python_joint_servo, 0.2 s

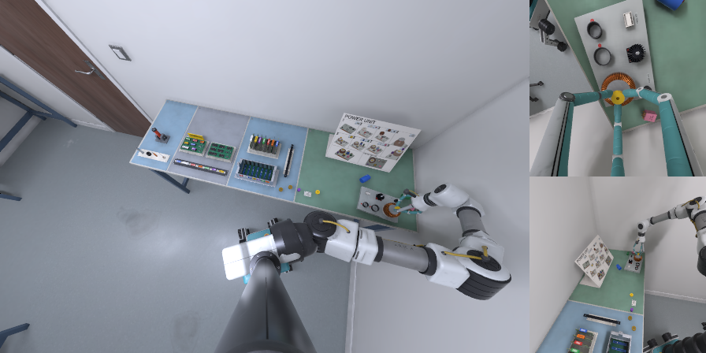R joints 64 129 -105 79 -64 60 -158, 10 -782 949, 0 0 -100, 14 -99 0, 20, tips 0 -16 198, 14 9 199, -14 8 199. Torso joints 429. Base. Camera 30 -29 1928, 35 -9 -93, -27 -96 -1
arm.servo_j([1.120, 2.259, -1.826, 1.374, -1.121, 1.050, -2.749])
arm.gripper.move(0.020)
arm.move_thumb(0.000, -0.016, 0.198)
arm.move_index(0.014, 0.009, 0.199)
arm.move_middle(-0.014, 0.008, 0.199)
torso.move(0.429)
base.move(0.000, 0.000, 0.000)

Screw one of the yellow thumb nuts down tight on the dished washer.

arm.servo_j([1.116, 2.256, -1.824, 1.373, -1.124, 1.049, -2.744])
arm.gripper.move(0.005)
arm.move_thumb(0.000, -0.006, 0.195)
arm.move_index(0.000, 0.000, 0.193)
arm.move_middle(0.000, 0.000, 0.194)
